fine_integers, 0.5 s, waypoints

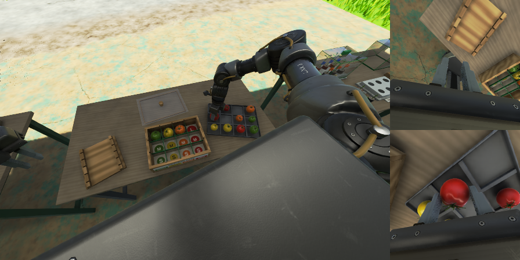R 497 -374 48, 0 0 -100, 56 -83 0, 56. L 460 370 307, 0 0 -100, 40 -92 0, 26. Base. Head -28 59. Camera 110 -31 711, 45 -23 -86, -46 -89 0
49717,-37441,4797,30031,9188,-1,5602,46048,37005,30744,-30755,-6361,-1,2641,0,0,0,-4808,10384

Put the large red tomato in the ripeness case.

49632,-37482,6578,30029,9177,17,5224,46046,37013,30741,-30755,-6360,-2,2641,-1,0,-1,-4805,10384
